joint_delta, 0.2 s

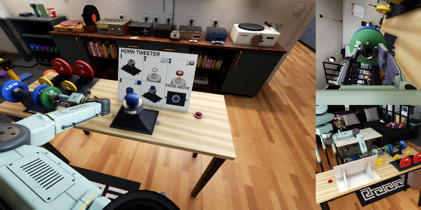R joints -52 99 119 94 -12 -98 138, 865 303 903, 50 87 0, 19 -11 -98, 50. Torso joints 617. Base. Camera 235 -24 1350, 69 -21 -70, -30 -96 0

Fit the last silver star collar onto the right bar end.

R500499500499500500500516 B500500500
